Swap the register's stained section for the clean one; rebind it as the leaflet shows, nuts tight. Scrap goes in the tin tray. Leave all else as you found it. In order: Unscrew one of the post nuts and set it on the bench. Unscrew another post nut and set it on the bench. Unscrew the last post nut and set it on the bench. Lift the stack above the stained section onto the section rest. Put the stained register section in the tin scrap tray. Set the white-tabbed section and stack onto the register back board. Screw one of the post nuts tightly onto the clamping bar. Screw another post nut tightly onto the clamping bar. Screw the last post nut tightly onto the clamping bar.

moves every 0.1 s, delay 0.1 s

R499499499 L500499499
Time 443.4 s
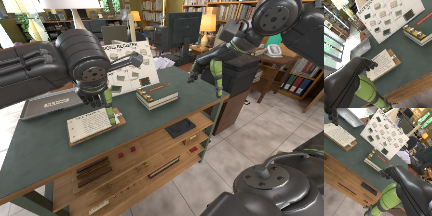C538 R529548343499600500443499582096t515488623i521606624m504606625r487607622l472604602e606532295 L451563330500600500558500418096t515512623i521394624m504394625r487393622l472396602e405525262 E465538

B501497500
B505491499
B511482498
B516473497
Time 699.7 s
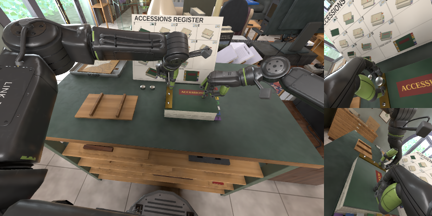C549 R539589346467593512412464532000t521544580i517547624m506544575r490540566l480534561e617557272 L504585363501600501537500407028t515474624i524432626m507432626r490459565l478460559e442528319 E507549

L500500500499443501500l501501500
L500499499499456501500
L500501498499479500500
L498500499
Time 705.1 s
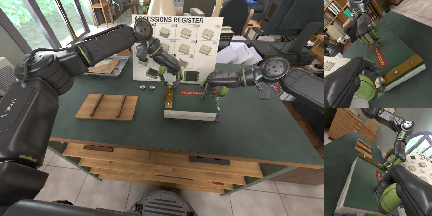C549 R539589346467593512412464532000t521544580i517547624m506544575r490540566l480534561e617557272 L503586362499600501401499490026t515473624i525433626m506431626r490457556l478458551e420543318 E507549

L500500499500457499500
L500500500500460499500e493474493
L500500500500460500500
L500500499499459500500e508483499
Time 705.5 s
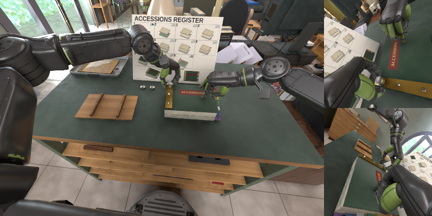C549 R539589346467593512412464532000t521544580i517547624m506544575r490540566l480534561e617557272 L504585362500600500425500434026t515473624i524433625m506431625r490457556l478458551e416532315 E507549

L500500500500456500500i500501500e514501505
L501499501500451500500
L501499501500447500500
L501499501500445500500
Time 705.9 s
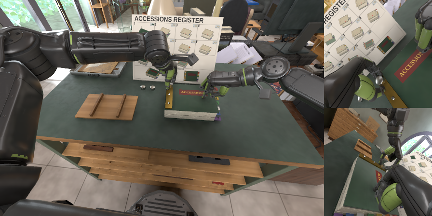C549 R539589346467593512412464532000t521544580i517547624m506544575r490540566l480534561e617557272 L504586363500600500486500401026t515473624i524433625m506432625r490457556l478458551e426531318 E507549

L501499501500444501500i500499500r500500501l500500501
L500499501500444501500t500501500r500502504l501502503
L500499500500443501500r500501503l501503503e556503500
L500499500499443501500l501502503
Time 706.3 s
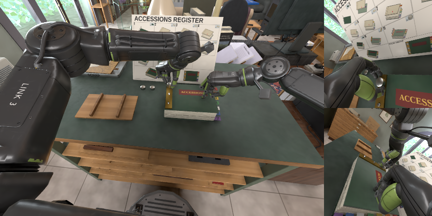C549 R539589346467593512412464532000t521544580i517548624m506544575r490540566l480534561e617557272 L504585363501600501564500423027t515474624i524432625m506432625r490459559l479460554e447530319 E507549

L500500499499456500500r500500502
L500501498499479500500
Lr500500502l500500502
Lr500500502
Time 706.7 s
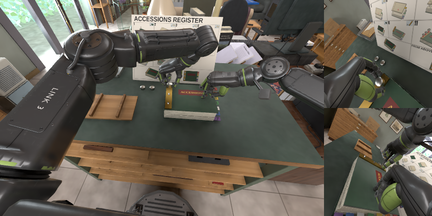C549 R539589346466593512412464532000t521544580i517548624m506544575r490540566l480534561e616557272 L504586363500600500589500455027t515474624i524432625m506432625r490459561l479461556e458533318 E507549

Lr500500502l500500502
Lr500500502
Lr500500502l501500502
Lr500500502
Ll500500502
Lr500501501l500500501
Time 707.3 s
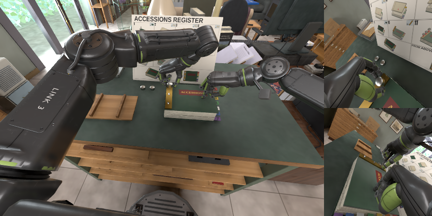C549 R539589346466593512412464532000t521544580i517548624m506544575r490540566l480534561e616557272 L505586363500600500589500454027t515474624i524432625m506432625r490460565l479461559e458533318 E507549

Lr500501501
hold
Lt500496501i500504501m500505500
L500499500
L500499500500501500500t500496500i500505500m500505500
Lt500494500i500507500m500501500
L500499499500502500500t500494499i500507499
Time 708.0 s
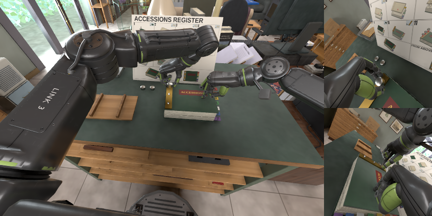C549 R539589346467593512412464532000t521544580i517548624m506544575r490540566l480534561e617557272 L505586363500600500589500453020t515471625i524437626m506435626r490460566l479461559e458533318 E507549

L500499499500508500500t500497499i499502499m500503499
L499500499500516500500t501491497i498505498m500507498r500500499l500499499e487490500
L498500499500532500500t501488496i498507497m499509497r500500497l501500497
L498499499500547499500l501499497
